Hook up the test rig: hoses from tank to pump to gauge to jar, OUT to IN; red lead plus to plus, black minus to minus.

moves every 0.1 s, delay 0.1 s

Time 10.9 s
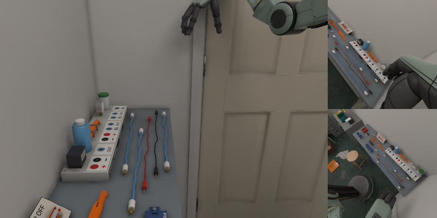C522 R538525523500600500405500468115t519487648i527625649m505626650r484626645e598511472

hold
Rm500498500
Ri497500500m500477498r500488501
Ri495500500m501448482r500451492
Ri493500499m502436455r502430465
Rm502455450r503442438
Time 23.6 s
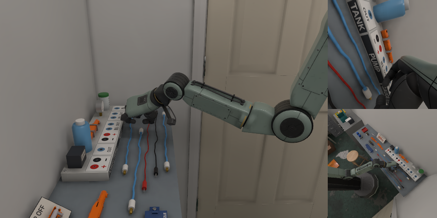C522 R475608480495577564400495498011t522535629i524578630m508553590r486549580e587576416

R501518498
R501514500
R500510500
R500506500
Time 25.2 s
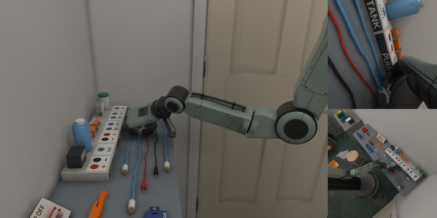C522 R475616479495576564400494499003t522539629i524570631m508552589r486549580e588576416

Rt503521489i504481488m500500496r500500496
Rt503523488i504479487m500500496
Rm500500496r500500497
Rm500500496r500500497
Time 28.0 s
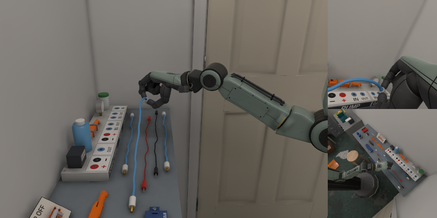C522 R483577468441579519444443560002t521541629i524570631m508555575r486552567e610579407

R507478500492510513500t502511495
R506477500493510513500t503513493i503486492
R504477501493510512500t503516492i504484491m500500501
R501477503493511512500t502515492i503485491
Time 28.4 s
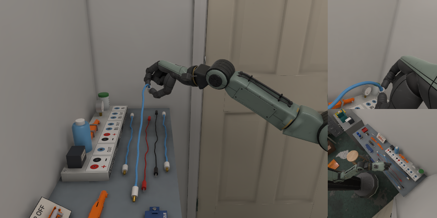C522 R485566468430568520465442574001t522541628i529569632m508554575r486552567e613579406

R493481505493511512500t502512494i498488492m501500500
R485488506493512512500i494488492
R479501505492512511500t505514493i501484490
R476512503492512510500t505519490i504482488m499500500
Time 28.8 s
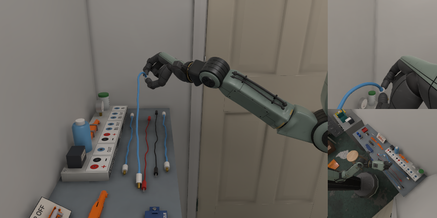C522 R479561470423557526490447584002t521540629i524570631m509554575r486552567e606579408

R476518502492513509500t504517492i503484490
R477521501492513509500t504515493i503486492
R477523500491514508500t504516492i500484489
R477525500490514506500t504512494i496486491
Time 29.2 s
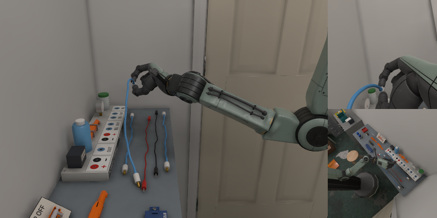C522 R469570471421551536514458590001t520542628i527570632m508554575r486552567e594578410

R477525500490513505500t505515492i501483489
R478525501489513505500t505518491i502481488
R478526501487513504500t505520489i502479486
R478527501486512502500t505524486i505478485
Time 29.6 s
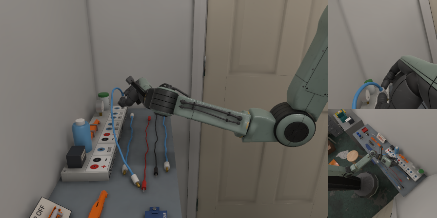C522 R459581472425551543535476590002t522540629i524570631m508554575r486552567e578574411

R479527501486511501500
R480526502485510500500
R481525502485507499500
R482524503486505499500
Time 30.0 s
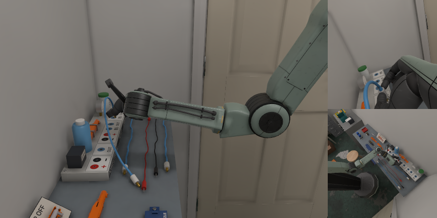C522 R450593473431559542549495587002t522540629i524570631m508554575r486552567e562567412

R486521504491503500500
R489517504
R494510502
R499503500
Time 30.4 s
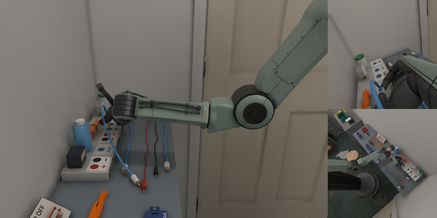C522 R445601474432562539551502586002t522540629i524570631m508554575r486552567e556563414

Rt504523487i504479486
Rt503518490i503483489m500500499r500500499
Rt503514493i502487492m500500498r500501498
Rt502511495i500489494m500500499r500501499
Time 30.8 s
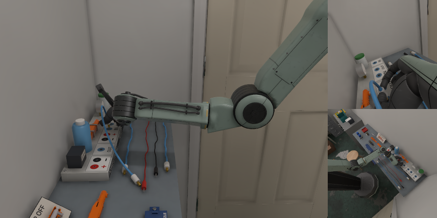C522 R445601474432562539551502586002t522541629i527570632m508554574r486552566e556564414

hold
Rm500500501r500499501
hold
hold
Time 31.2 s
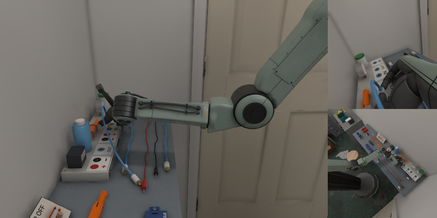C522 R445601474432562539551502586002t522541629i524570632m508554575r486552567e556564414

hold
hold
hold
hold
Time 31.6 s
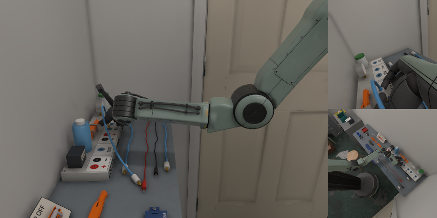C522 R445601474432562539551502586002t522541629i524570632m508554575r486552567e556564414

hold
hold
hold
hold
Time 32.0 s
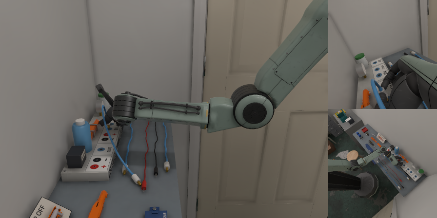C522 R445601474432562539551502586002t522541629i524570632m508554575r486552567e556564414

hold
R501501501501501503500
R502502501502501506500
R502503500
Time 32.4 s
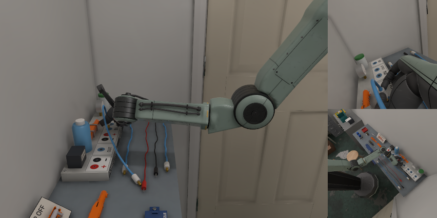C522 R445601474430558540552503586002t522541629i524570632m508554575r486552567e557564414

R501503500501500502500
R500504500
R500505500
R500504500
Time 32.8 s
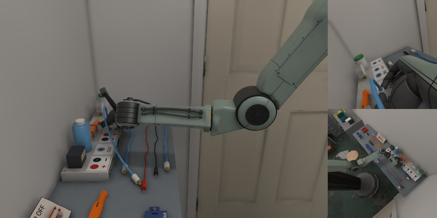C522 R446603474429557541551503586002t522541629i524570632m508554575r486552567e558565413

R500503500
R500503500
Rt502513493i502488493m500500501
Rt503515492i503486492
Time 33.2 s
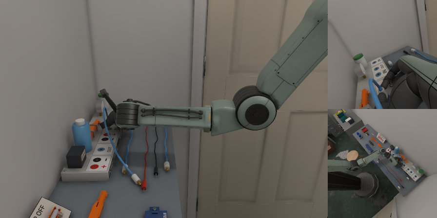C522 R446604475428557541552503586002t522541629i524570631m508554575r486552567e557564413

Rt503517490i503484490
Rt504522488i504480487r500500501
R500503501t503524486i501478485
R501506502t504526485i500477484
